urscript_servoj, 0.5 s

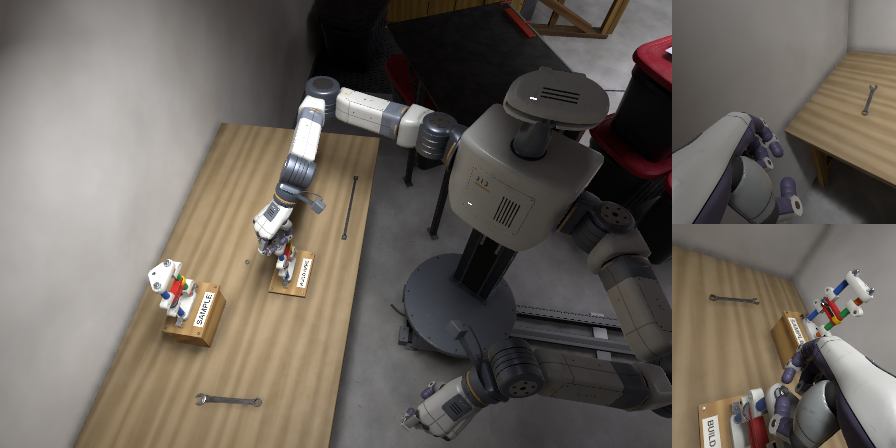R joints 95 77 -85 114 68 -67 50, 546 -362 195, 7 7 -100, 99 -13 6, 7, tips 17 32 106, 20 63 108, 6 44 74, -10 41 67, -21 41 60. L joints 95 46 -75 96 77 -68 57, 632 138 278, 2 -36 -93, -100 4 -4, 14, tips 17 -26 107, 17 -68 108, 6 -43 74, -10 -40 66, -22 -39 60. Torso joints 607. Base. Camera 840 169 1157, -39 -40 -83, -68 73 -4
servoj([1.6535, 1.3505, -1.4911, 1.9931, 1.1922, -1.1673, 0.8684]) # right
rq_move(237) # right
set_thumb([0.017, 0.032, 0.106]) # right
set_index([0.020, 0.063, 0.108]) # right
set_middle([0.006, 0.044, 0.074]) # right
set_ring([-0.010, 0.041, 0.067]) # right
set_little([-0.021, 0.041, 0.060]) # right
servoj([1.6500, 0.7950, -1.3128, 1.6776, 1.3432, -1.1783, 0.9990]) # left
rq_move(218) # left
set_thumb([0.017, -0.026, 0.107]) # left
set_index([0.017, -0.068, 0.108]) # left
set_middle([0.006, -0.043, 0.074]) # left
set_ring([-0.010, -0.040, 0.066]) # left
set_little([-0.022, -0.039, 0.060]) # left
set_torso([0.607])
set_base([0.000, 0.000, 0.0000])

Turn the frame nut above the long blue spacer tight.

rq_move(255) # right
set_thumb([0.011, 0.040, 0.105]) # right
set_index([0.025, 0.053, 0.107]) # right
set_ring([-0.010, 0.041, 0.066]) # right
set_thumb([0.017, -0.026, 0.106]) # left
set_little([-0.021, -0.039, 0.060]) # left
set_base([0.000, 0.000, -0.0001])
